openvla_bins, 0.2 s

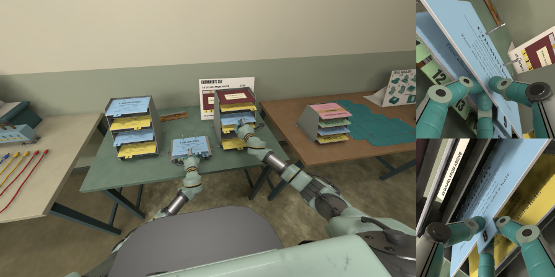R 189 -92 838, -16 -57 81, 3 81 58, 0, tips 0 -8 146, 5 5 146, -5 5 146. L -102 86 808, -16 -48 86, -5 -87 -49, 6, tips 0 13 145, 7 -6 146, -8 -6 146. Base. Head -9 47. Camera 718, 0 -68 -73

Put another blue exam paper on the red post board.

129 129 126 132 127 129 77 128 128 129 128 128 128 128 128 128 128 131 125 128 128 128 9 128 128 128 128 128 128 128 128 128 128 128 128 128 128
